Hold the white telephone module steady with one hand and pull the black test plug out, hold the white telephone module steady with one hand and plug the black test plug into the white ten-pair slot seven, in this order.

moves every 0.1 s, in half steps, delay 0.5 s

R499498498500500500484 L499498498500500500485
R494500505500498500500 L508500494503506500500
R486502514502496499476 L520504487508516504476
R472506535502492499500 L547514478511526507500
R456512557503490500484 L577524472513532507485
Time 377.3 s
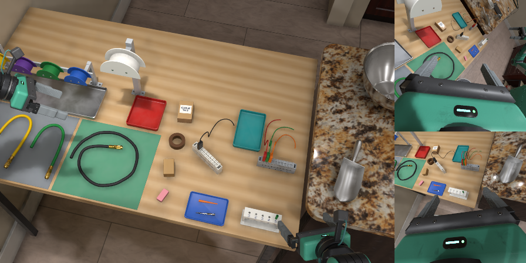C559 R571756342480566572598507521110e580783235 L415736414579561505536460416110e319761362

R446516571503488500500 L599534470513536507500
R443518573502486499484e484518576 L601536474513536507485
R440516573502486499500e479518580 L599540480515536509500
R440518573504486499500e475518578 L597544484516536508500
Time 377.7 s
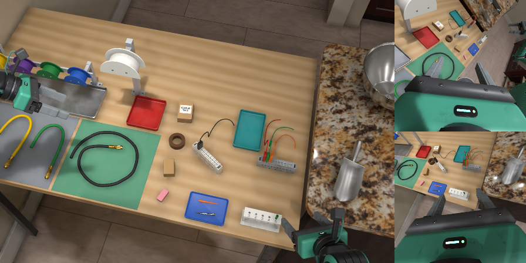C559 R569756344479566572597506523078e580783236 L418737413578562502531464412080e321761363

R443520573504486499500 L593548493515536509500
R443522573503486500500 L593550498513534507500
R442522571503486500500 L592554504515534506500
R442524571504488499500 L589560509516536508500
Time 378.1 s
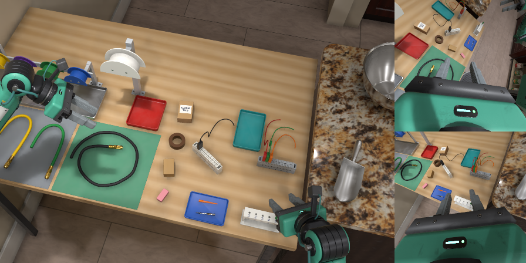C559 R558760359472566570595506532045e579785249 L439744408573567488508474404050e336765372

R443526570504488499500 L584562513515536509500
R443530570503488498500e460510565 L583562518515534509500
R445532569502486499500e457510562 L581566522516534508500
R445534569503486500500 L577570523516536508500
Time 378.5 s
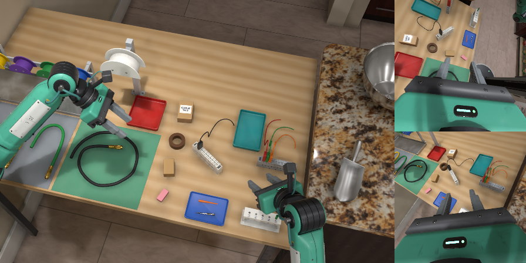C559 R546765375465564568591505541045e574788265 L459755407564573477484484403050e355767380

R445536569503488500500 L572572527516536508500
R445540566504488499500 L569574532516534508500
R447546562504486499500 L566578535515532506500
R450550560503486498500 L561582536512528506500
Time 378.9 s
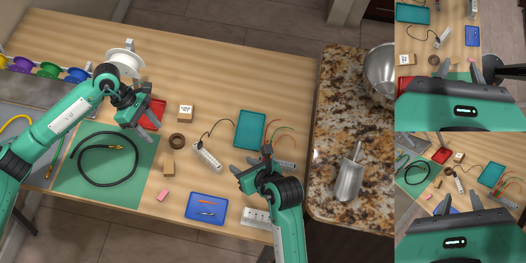C559 R534771390460564566587503550045e567790278 L477769411552580470460492409050e375766384

R457550552502488499500 L552576533511522504500
R466546537503488500500e465506530 L538564526508514504500
R476534521503490500500e474508518 L523544520
R485522510502494499500 L514528512503502500500
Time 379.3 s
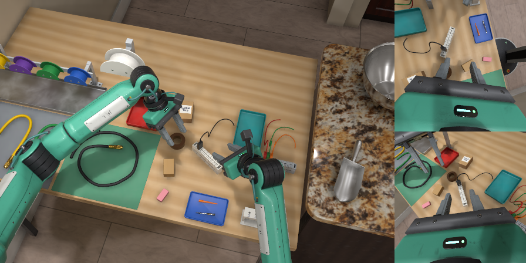C559 R522780405453562563581502558045e558791289 L492785417539586466437498422050e394762385

R492510503502496499500 L505514506
R496504501
hold
R499498498
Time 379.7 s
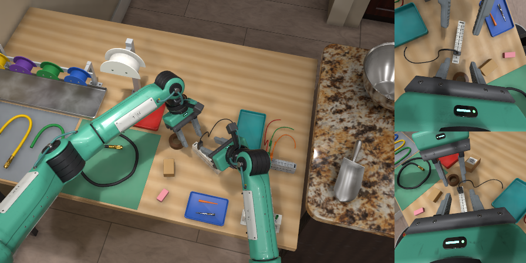C559 R514790415448562559575501566045e551792296 L502800424531589466426499432050e413757382

hold
hold
hold
R498496497 L496496495
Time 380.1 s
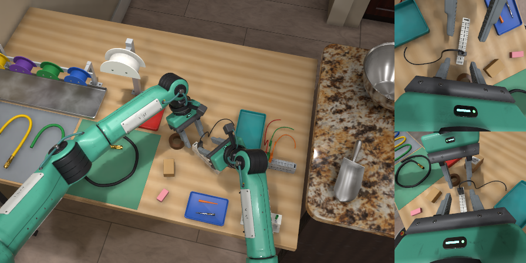C559 R513793416446561558573500568045e549793297 L504803425530589466426500433050e418756381

R498494497
hold
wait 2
R495506504 L501504494498500497500
R491514507 L505512491494500492500
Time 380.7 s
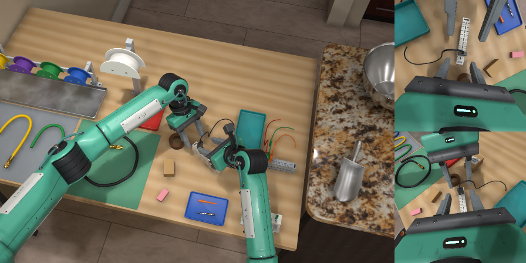C559 R513792416446561558573500568045e549793297 L504803425531589466426500433050e418757381

R482526516 L510524484489500489500
R479534522500500500492 L514532479483500485492
R479534522 L515536478478500482500
R481528518500500500493 L514530482477500480492
R486520511 L509520485481500482500
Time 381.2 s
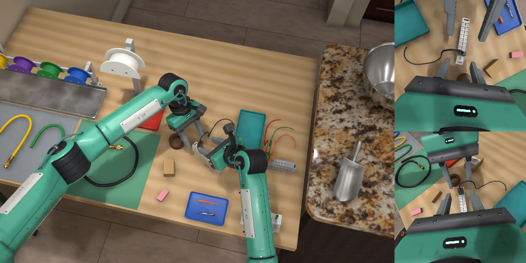C559 R512793416446561558573500568045e549793298 L504803425531589466426500433050e417757381

R491512507 L506510488486500486500
hold
R497498500 L498498494498500497500
hold
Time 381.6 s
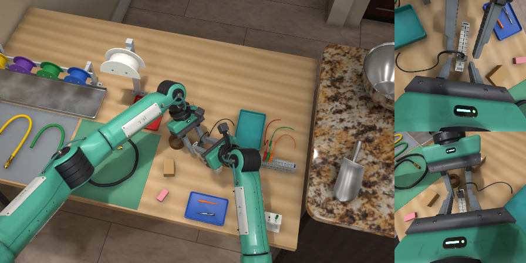C559 R509799420446561558573500568037e545793300 L507809422540580456426500433042e420761378

L496498495500500500466
hold
hold
hold
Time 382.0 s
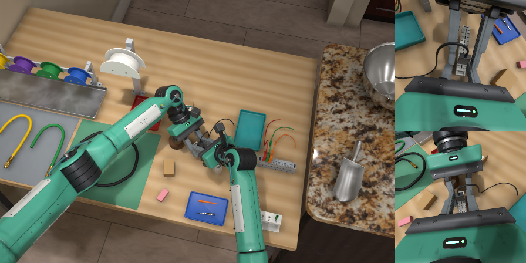C559 R507803422446561558573500568030e543794301 L509813420548571448426500432034e424761376

hold
hold
hold
hold
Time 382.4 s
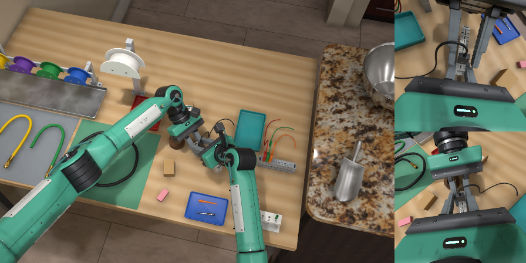C559 R506803422446561558573500568030e543794301 L509813420548570448426500433019e425761376

L494496492
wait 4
R498500497500500500494 L498502494
R496504495500500500470 L496506495
L496506495
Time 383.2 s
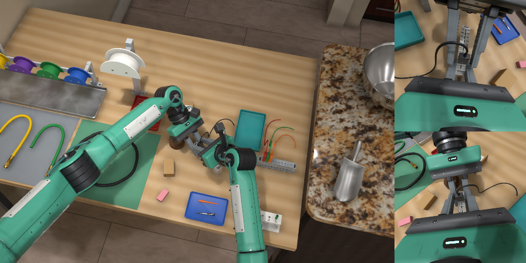C559 R507803422446561558573500568030e543794301 L509813420548571448426500432020e423762377

hold
hold
R498502497
R498496497
R498488497
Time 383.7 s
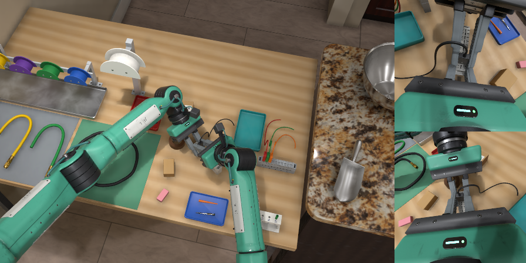C559 R506803422446561558573500568017e543794301 L509813420548570448426500433020e424761376

R498478497
R498468497500500500500
R499466493
R507480487e502498499
R518490478
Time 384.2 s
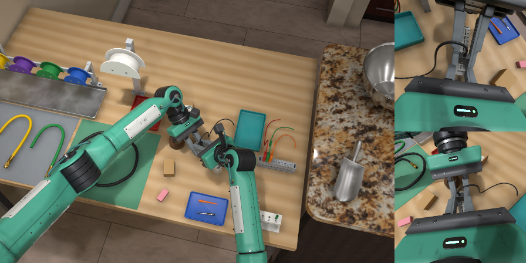C559 R506803422446561558573500568017e543794301 L509813420548570448426500433020e424761376

R528496468
R530502464
R528506465
R518506478
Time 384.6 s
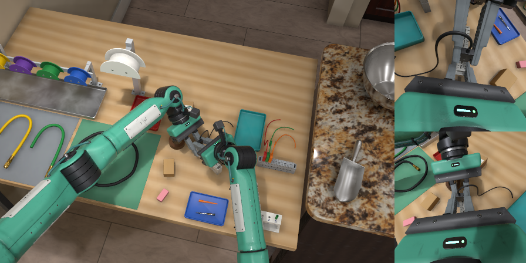C559 R506798422447562558573500568017e544793301 L509813420548570448426500433020e424761376

R510506487
hold
R500502497
hold
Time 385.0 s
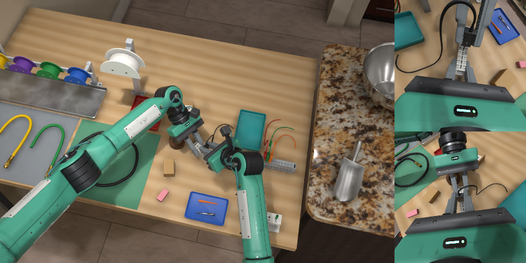C559 R512798416447562558574500568017e548794296 L509813420548570448426500433020e424761376

hold
hold
hold
R498498501
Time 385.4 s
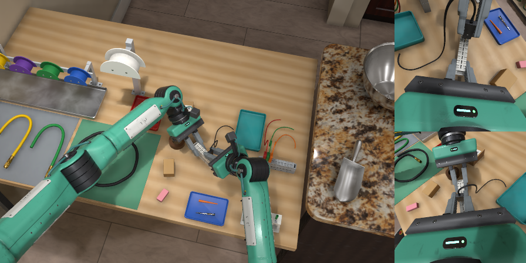C559 R515799413447562558573500568017e550795293 L509813420548570448426500433020e424761376

hold
hold
hold
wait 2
R499500498
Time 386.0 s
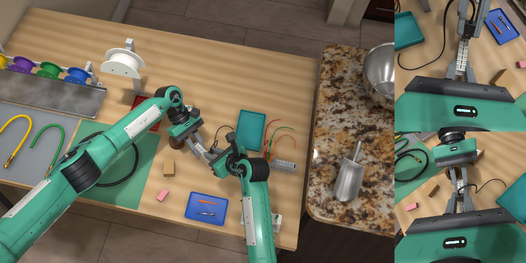C559 R515799413447562558573500568017e550795293 L509813420548570448426500433020e425761376

R499502498
R500506500
R500510500
R499518498
R499524498
R499526498
R499524498
R499522498
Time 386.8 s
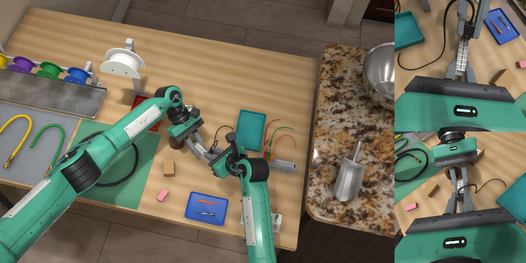C559 R515800413447562558573500568017e549796293 L509813420548570448426500433020e424761376

hold
R497508500
R499500498
R499498498
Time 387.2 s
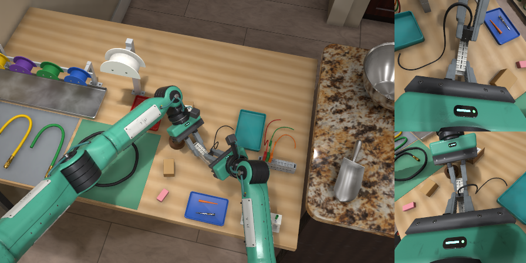C559 R515802413446561559573499568017e549796292 L509813420548570448426500433020e425761376

hold
hold
L496502495
R499500498500500500527 L496498495500500500524
hold
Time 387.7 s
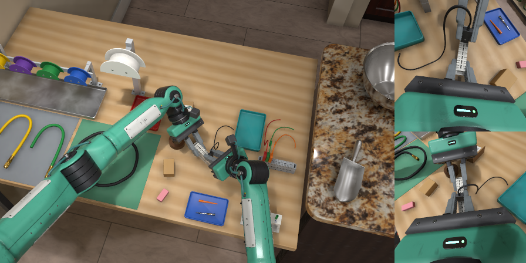C559 R515803413447561558573500568017e549796292 L509813420548570448426500432020e425761376

L496496495
hold
R498496497 L496494495504500502500
R504490492 L494488499513500510500
R510482484500500500506 L490476503522500518506
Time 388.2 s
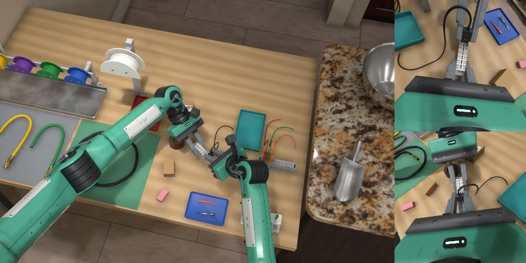C559 R515803413447561558573500568017e549796292 L509813420548570448426500433020e424761376

R520466474e514496492 L482454506526500523500e480488513
R527450463500500500511e521494488 L476436509526500523515
R532438462 L471422508523500520500
R528434465500500500510 L464420503519502518510
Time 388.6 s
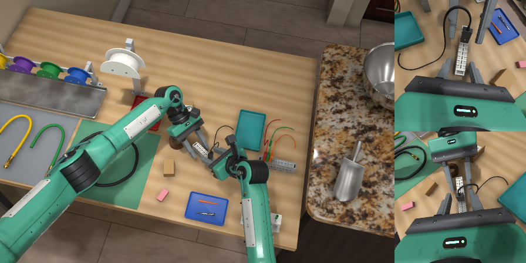C559 R515803413447561558573500568044e549796292 L509813420547571448426500433044e423762377

R525432470 L454422493514502512500
R520432474 L448432482509500508500
R514446482 L454452480504500505500
R506466488 L471472482502500503500
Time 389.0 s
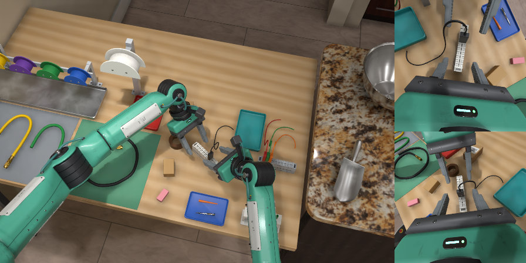C559 R519797408447562558574500568060e553796289 L506805422535585461426500433060e417760380

R503484495 L487488490
hold
L499498498
hold
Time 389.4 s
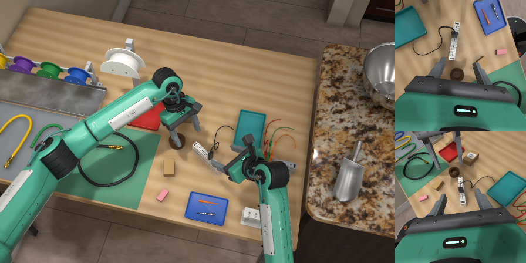C559 R525783402447562558574500567070e559791287 L497789421526592471426501433070e407756384

hold
hold
hold
L498500501
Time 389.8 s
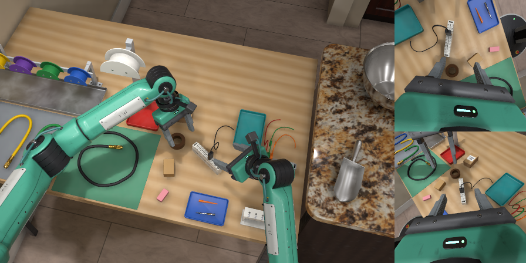C559 R526778401447562558574500568070e561790288 L494785419525593473426500433070e403756385

hold
hold
hold
hold
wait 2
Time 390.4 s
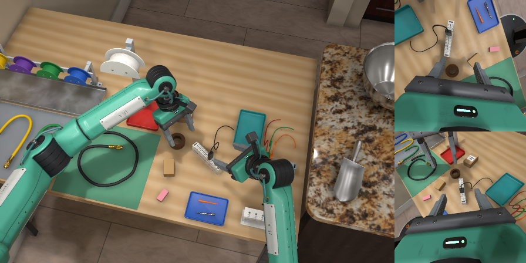C559 R526779401447562558574500568070e561790288 L494786419525593472426500433070e403756385

hold
hold
hold
hold
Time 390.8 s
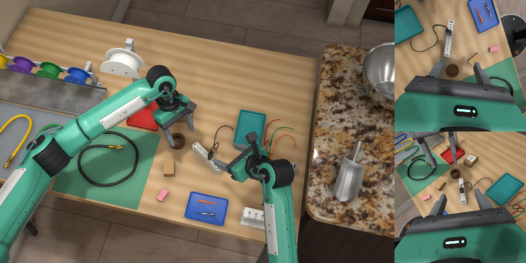C559 R526779401447562558574500568070e561790288 L494786419525593472426500433070e403756385

hold
hold
hold
hold
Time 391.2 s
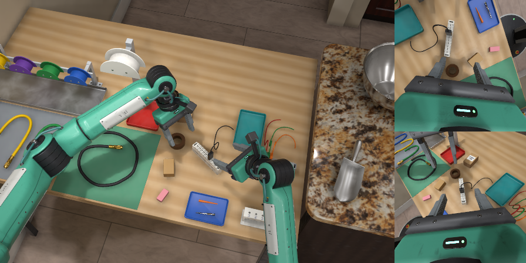C559 R526779401447562558574500568070e561790288 L494786419525593472426500433070e403756385

done
